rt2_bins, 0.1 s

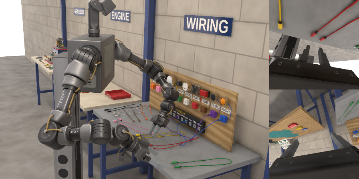R 448 -474 233, 80 22 -57, -27 96 0, 110. L 385 118 81, -43 -49 -76, 71 -71 6, 30. Base. Camera 479 -1631 865, -12 96 -27, 99 13 3

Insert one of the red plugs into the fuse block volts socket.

0 128 128 128 128 128 128 0 127 127 126 130 129 113 186 128 128 128
